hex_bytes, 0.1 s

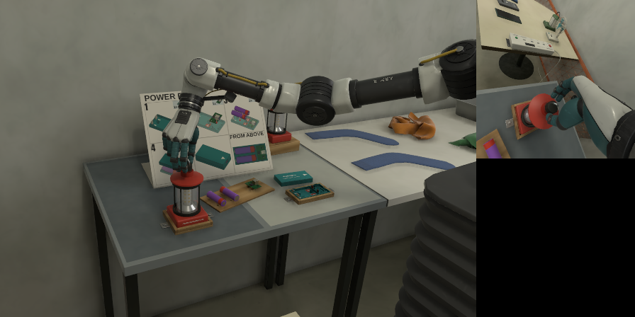R -115 482 1014, 0 100 0, -31 0 -95, 35, tips 15 22 124, 24 72 125, 6 72 125, -10 40 66, -21 39 59. Base. Camera 658, 2 41 91, 100 -4 0

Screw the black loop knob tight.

8047FB7FE800800800A2B800800800800800800800800800800800800800800800800800800
